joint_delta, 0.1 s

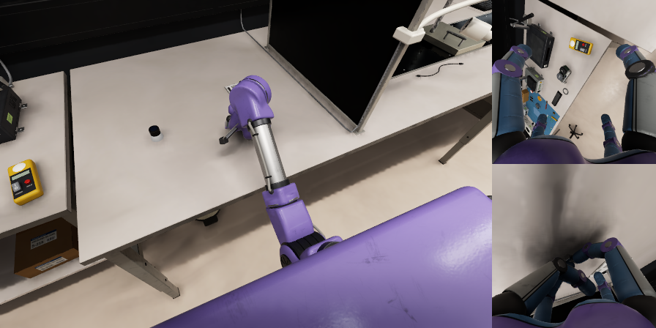R joints 17 -7 106 22 -115 53, 653 -265 2, 46 -17 -87, 82 -30 49, 26, tips 0 35 122, 12 -1 160, 0 80 179, -12 0 160. L joints 24 117 134 -111 87 -88, 473 416 362, 53 19 -82, -18 -93 -33, 195, tips 0 110 179, 110 0 179, 0 -110 179, -110 0 179. Camera 89 -28 601, 56 -23 -80, -38 -93 0

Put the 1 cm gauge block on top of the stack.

R510507499518487499499t500500500i496500497m500500500r504499497 L499502500502498501500
